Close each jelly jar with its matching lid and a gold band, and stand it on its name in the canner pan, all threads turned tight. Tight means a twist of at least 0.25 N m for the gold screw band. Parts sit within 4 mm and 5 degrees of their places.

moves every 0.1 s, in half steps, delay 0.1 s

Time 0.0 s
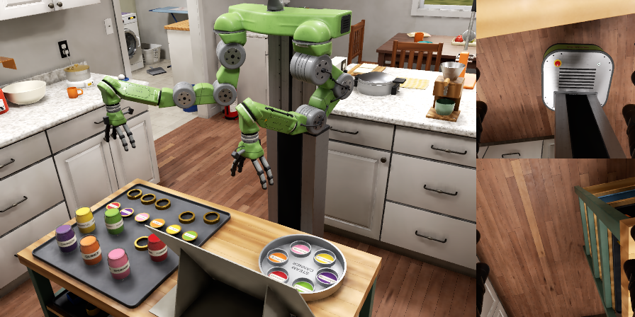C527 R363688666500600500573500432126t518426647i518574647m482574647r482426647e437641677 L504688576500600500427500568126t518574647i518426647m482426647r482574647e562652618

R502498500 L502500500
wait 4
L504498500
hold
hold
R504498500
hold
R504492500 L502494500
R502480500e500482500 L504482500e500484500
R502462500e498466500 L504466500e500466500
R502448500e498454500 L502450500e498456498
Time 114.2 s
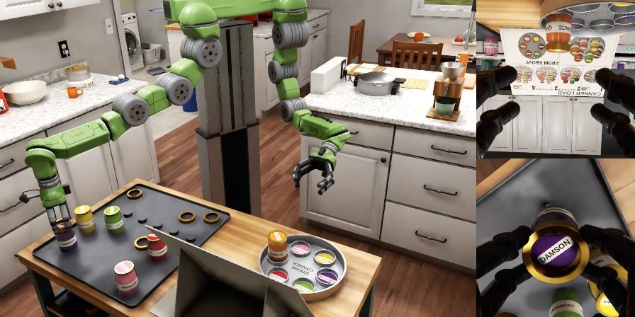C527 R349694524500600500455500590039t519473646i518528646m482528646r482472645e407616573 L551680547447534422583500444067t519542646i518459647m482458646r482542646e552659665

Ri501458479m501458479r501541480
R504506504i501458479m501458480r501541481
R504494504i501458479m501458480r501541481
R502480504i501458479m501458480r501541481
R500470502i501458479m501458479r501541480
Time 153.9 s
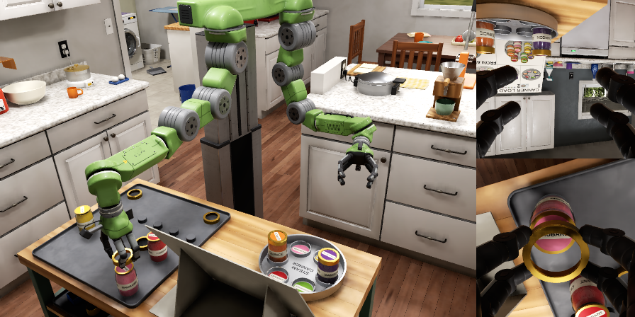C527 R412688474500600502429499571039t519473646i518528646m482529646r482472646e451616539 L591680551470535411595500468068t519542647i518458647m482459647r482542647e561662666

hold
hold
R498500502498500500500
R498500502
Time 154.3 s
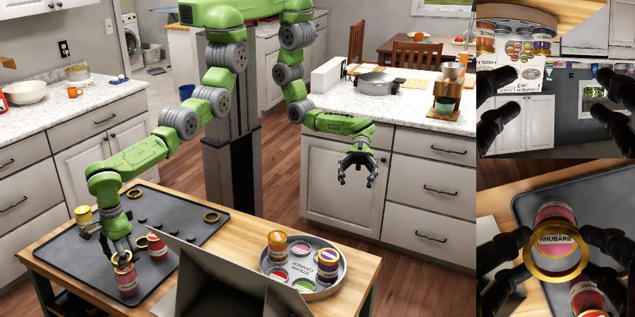C527 R412688474500600500429500571039t519473646i518528646m482529646r482472646e451617539 L591680551470534411595500468068t519542647i518458647m482459647r482542647e561662666

R500504502
R502514504
R502522504
R500520504
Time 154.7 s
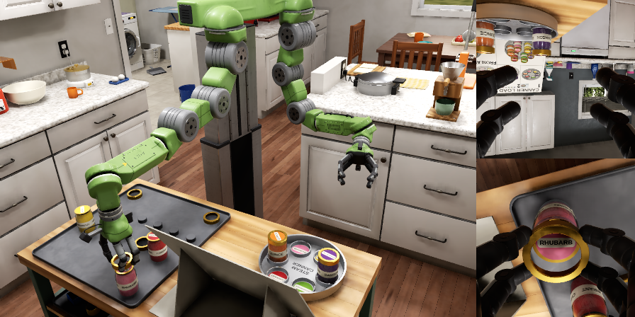C527 R412691474500600500429500571039t519473646i518528646m482529646r482472646e451618539 L591680551470534411595500468068t519542647i518458647m482459647r482542647e561662666

R500512504
hold
hold
hold
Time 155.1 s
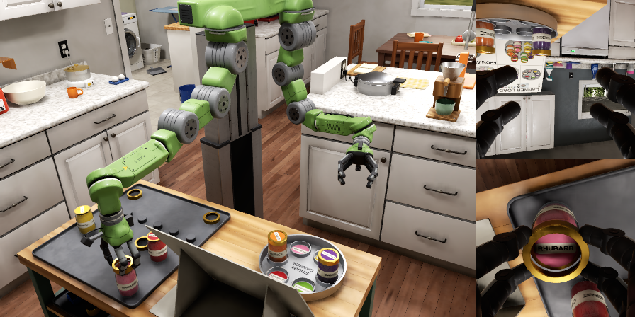C527 R411693474500600500429500571039t519473646i518528646m482529646r482472646e451619539 L591680551470534411595500468068t519542647i518458647m482459647r482542647e561662666

hold
hold
hold
R502496504
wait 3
R500498504
hold
R498500504
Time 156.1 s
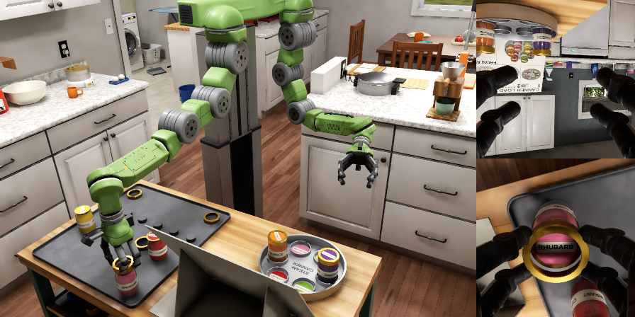C527 R412693474500600500429500571039t519473646i518528646m482529646r482472646e451619540 L591680551470534411595500468068t519542647i518458647m482459647r482542647e561662666

R498502504
R500502502
R502502502
R502504502
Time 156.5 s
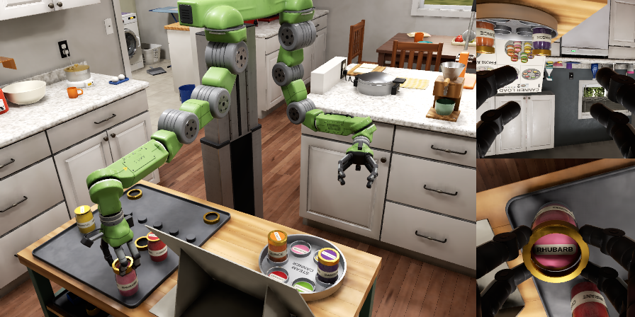C527 R411693474500600500429500571039t519473646i518528646m482529646r482472646e451619539 L591680551470534411595500468068t519542647i518458647m482459647r482542647e561662666

R502508504t499528488r500541481
hold
hold
hold
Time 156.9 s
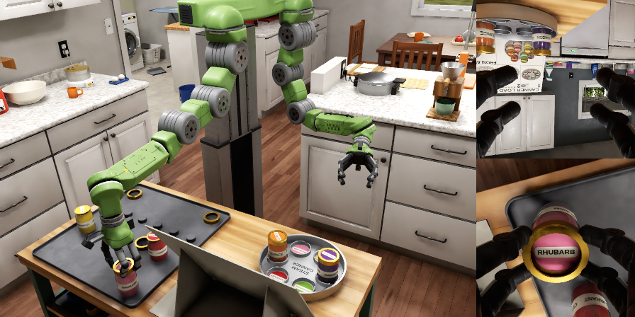C527 R412695474500600500429500571039t519473646i518528646m482529646r482472646e451619539 L591680551470534411595500468068t519542647i518458647m482459647r482542647e561662666

R500504504500522500500
R500508504500550500500
R500508506500580500500
R500508506500600500500
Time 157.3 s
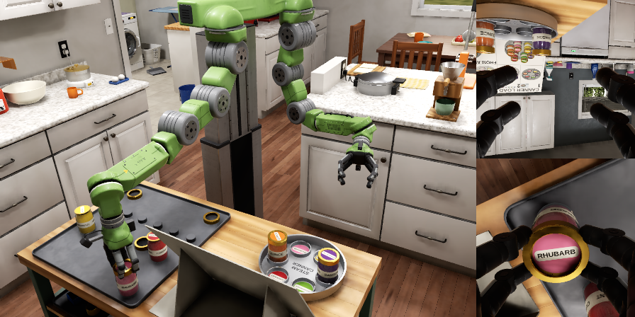C527 R412695474500600500447500585039t519473646i518528646m482529646r482472646e451620539 L591680551470534411595500468068t519542647i518458647m482459647r482542647e561662666

R502508506500610500500
R502508506500614500500
R502508506500614500500
R504508506500614500500
